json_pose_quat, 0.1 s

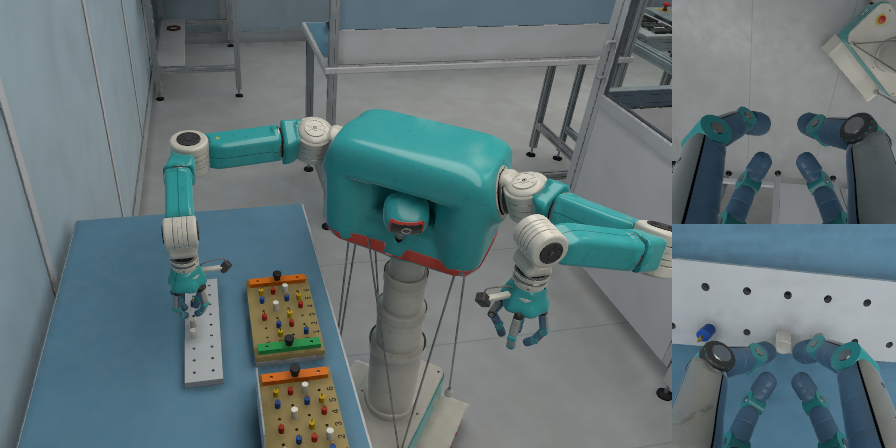R 510 -338 74, -1 0 -100, 100 -2 -1, 21, tips 0 -17 123, 18 0 123, 0 17 123, -17 0 123. L 418 353 243, 1 0 -100, 0 -100 0, 32, tips 0 22 123, 22 0 123, 0 -23 124, -23 0 123. Base. Camera 1323 415 1045, -74 -36 -56, -46 89 4
{"right": {"position": [0.510, -0.338, 0.074], "rotation": [0.002, -0.714, -0.701, 0.002], "gripper": 0.021, "thumb": [0.000, -0.017, 0.123], "index": [0.018, 0.000, 0.123], "middle": [0.000, 0.017, 0.123], "ring": [-0.017, 0.000, 0.123]}, "left": {"position": [0.418, 0.353, 0.243], "rotation": [0.001, -1.000, -0.001, -0.004], "gripper": 0.032, "thumb": [0.000, 0.022, 0.123], "index": [0.022, 0.000, 0.123], "middle": [0.000, -0.023, 0.124], "ring": [-0.023, 0.000, 0.123]}, "base": [0.000, 0.000, 0.000]}

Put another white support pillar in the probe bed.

{"right": {"position": [0.510, -0.337, 0.072], "rotation": [0.001, -0.714, -0.700, 0.001], "ring": [-0.017, 0.000, 0.124]}, "left": {"thumb": [0.000, 0.023, 0.123], "middle": [0.000, -0.023, 0.123]}}
